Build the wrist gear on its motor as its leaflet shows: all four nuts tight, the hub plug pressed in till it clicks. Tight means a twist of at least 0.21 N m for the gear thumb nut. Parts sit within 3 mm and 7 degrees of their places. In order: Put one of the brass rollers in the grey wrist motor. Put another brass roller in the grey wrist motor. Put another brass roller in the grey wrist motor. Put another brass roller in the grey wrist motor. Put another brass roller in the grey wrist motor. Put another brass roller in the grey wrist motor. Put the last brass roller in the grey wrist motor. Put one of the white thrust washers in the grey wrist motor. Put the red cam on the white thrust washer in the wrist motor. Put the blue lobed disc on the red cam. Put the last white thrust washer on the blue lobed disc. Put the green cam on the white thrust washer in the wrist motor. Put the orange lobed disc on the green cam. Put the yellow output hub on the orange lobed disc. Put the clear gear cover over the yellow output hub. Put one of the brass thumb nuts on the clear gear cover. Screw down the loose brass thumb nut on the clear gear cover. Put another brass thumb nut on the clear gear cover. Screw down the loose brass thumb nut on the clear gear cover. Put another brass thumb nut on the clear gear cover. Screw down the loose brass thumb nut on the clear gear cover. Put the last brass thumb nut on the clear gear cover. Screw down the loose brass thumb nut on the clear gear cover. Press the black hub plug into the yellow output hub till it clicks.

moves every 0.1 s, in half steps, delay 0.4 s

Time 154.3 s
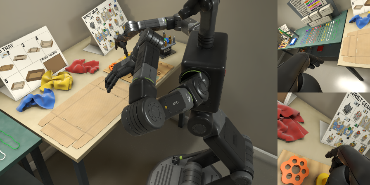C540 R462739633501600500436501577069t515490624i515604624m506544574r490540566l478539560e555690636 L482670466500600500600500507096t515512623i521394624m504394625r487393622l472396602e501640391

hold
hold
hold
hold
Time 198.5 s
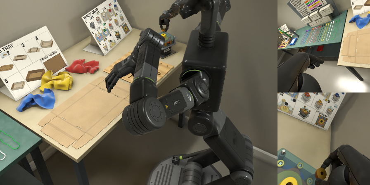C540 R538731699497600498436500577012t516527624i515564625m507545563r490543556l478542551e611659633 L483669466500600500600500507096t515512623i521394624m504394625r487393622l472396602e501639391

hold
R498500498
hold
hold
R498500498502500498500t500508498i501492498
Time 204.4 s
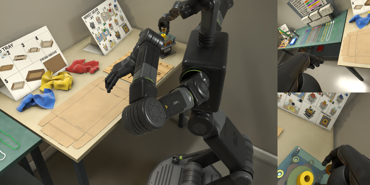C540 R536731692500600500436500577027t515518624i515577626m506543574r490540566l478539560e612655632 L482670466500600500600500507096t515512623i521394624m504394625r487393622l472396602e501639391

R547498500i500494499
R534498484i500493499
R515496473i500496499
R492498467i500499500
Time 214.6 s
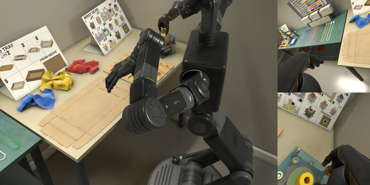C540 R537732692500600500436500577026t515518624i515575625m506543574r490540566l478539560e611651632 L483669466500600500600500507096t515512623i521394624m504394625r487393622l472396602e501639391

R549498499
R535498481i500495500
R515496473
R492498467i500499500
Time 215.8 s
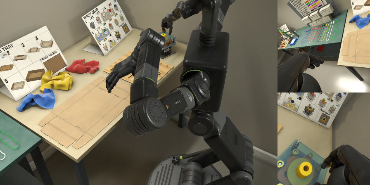C540 R539731689500600500436500577025t515518624i515573625m506543574r490540566l478539560e612648630 L483670465500600500600500507096t515512623i521394624m504394625r487393622l472396602e501639391

R538496521
R547496512
R547498500i500495500
R534498484i500493499
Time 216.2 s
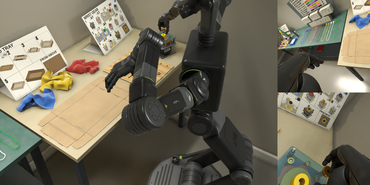C540 R538732695500600500436500577026t515518624i515577625m506543574r490540566l478539560e610651632 L483669466500600500600500507096t515512623i521394624m504394625r487393622l472396602e501639391

R515498473
R492498467i500499500
R472500468i500501500
R455498476
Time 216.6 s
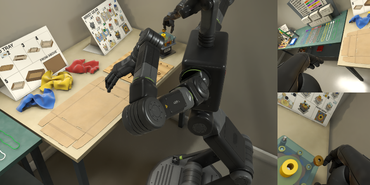C540 R548732696500600500436500577026t515518624i515575625m506543574r490540566l478539560e614648629 L483669466500600500600500507096t515512623i521394624m504394625r487393622l472396602e501639391

R444498482i501504501
R443500498i500508502
R458502514i500510502
R480502526i500503500
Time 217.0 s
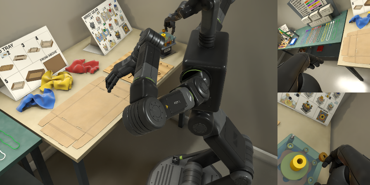C540 R546732691500600500437500578023t515518624i515570624m506543574r490540566l478539560e614646628 L483669466500600500600500507096t515512623i521394624m504394625r487393622l472396602e501639391

R505498530i500500499
R525496528i500498499
R538496521
R547496512i499498500
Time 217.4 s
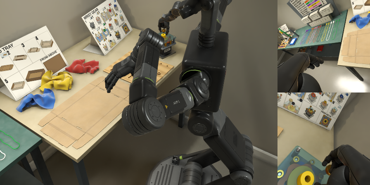C540 R537732692500600500436500577027t515518624i515577626m506543574r490540566l478539560e609650632 L482670466500600500600500507096t515512623i521394624m504394625r487393622l472396602e501639391

R547498500i499495500
R534498484i500494500
R515498473i500497500
R492498467i500499500
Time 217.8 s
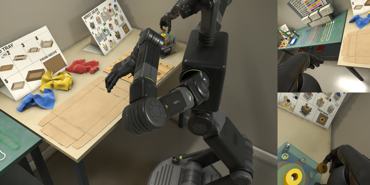C540 R542732697500600500436500577028t515518624i515580625m506543574r490540566l478539560e610650632 L483669466500600500600500507096t515512623i521394624m504394625r487393622l472396602e501639391

R470498469i500501500e498494498
R455498476
R442500482
R442500496i501508501
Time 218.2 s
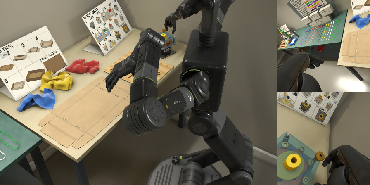C540 R548732694500600500436500577026t515518624i515575625m506543574r490540566l478539560e614646629 L483669466500600500600500507096t515512623i521394624m504394625r487393622l472396602e501639391

R453502512i500511501
R480500526i500505500
R503498530i499500500
R525496528i500498500
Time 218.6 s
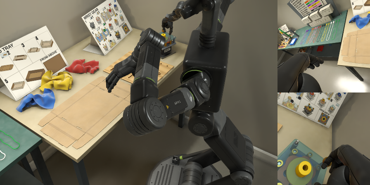C540 R539731689500600500436500577025t515518624i515573625m506543574r490540566l478539560e611648630 L483669465500600500600500507096t515512623i521394624m504394625r487393622l472396602e501639391

R540496521
R547496510
R544498498i500495500
R532500484i500494500
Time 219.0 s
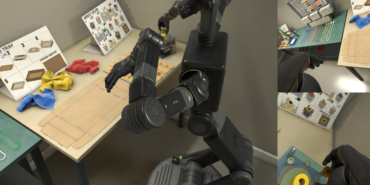C540 R539732695500600500436500577027t515518624i515577625m506543574r490540566l478539560e609651632 L483669466500600500600500507096t515512623i521394624m504394625r487393622l472396602e501639391

R515498473
R492498467i500499500
R472498468i500501500
R455498476
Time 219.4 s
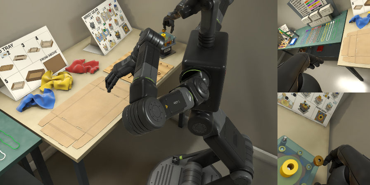C540 R547732696500600500436500577026t515518624i515575625m506543574r490540566l478539560e613648629 L483669466500600500600500507096t515512623i521394624m504394625r487393622l472396602e501640391

R444500484
R438502495i501506501
R451504511i500511501
R464502525
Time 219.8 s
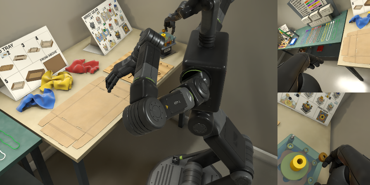C540 R546731691501600501437500578023t515518624i514570625m506543574r490540566l478539560e613644628 L483669466500600500600500507096t515512623i521394624m504394625r487393622l472396602e500640391

R477500529500496500500i500501500
R492498526500480500500i500498500
R510496521500464500500
R518496519502452500500e514540501
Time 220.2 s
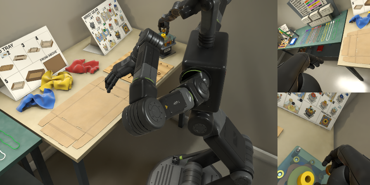C540 R536732691500600500436500577026t515518624i515576625m506543574r490540566l478539560e609648631 L482670466500600500600500507096t515512623i521394624m504394625r487393622l472396602e501640391

R513498516502444500500e513558504
R506500513500438500500
R501498508500452500500
hold
